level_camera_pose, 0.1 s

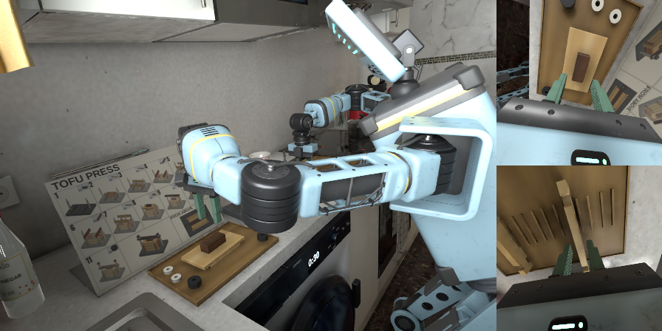R 185 409 1166, -1 100 -2, 75 -1 -66, 28. L -142 342 712, 1 100 0, -80 1 60, 46. Base. Camera 459, -3 29 96, 99 11 0
R546602542499600498575499434028 L465585428501600500420501560046 B500500500

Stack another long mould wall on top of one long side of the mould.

R546605542499600498575500434028 L465586428
